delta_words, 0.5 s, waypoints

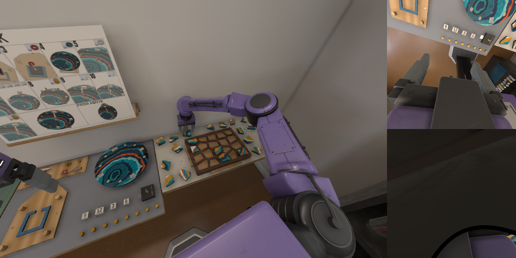R -43 579 541, -2 99 12, 98 0 20, 64. L -388 318 93, 0 100 0, 90 0 43, 94. Base. Camera 630, 0 72 69, 100 0 0

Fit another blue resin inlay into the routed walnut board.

R right 1 down 32 L right 0 B500500500
